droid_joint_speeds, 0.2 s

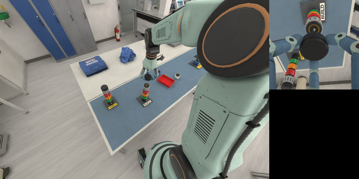R joints 3 10 101 0 63 -167, 443 -27 303, -1 0 -100, -96 29 1, 44, tips 0 -30 146, 26 15 146, -27 15 146. Torso joints 286. Base. Camera 44 188 730, 59 -18 -79, -29 -96 0

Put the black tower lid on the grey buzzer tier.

[0.00, 0.11, 0.19, 0.00, -0.30, -0.08, 0.79, 0.000, 0.000, 0.000, 0.000, 0.000, 0.000, 0.000, 0.000, 0.000, 0.000, 0.000, 0.000, 0.00]
